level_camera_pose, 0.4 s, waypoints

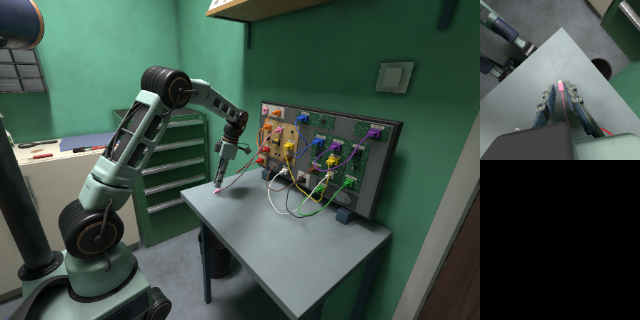R -85 429 832, -27 96 -5, -19 -1 98, 24. Base. Camera 488, 1 37 93, 100 -2 0
R479607458473596495481499598024 B500500500

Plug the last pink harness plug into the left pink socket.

R480614458472596496483500599024
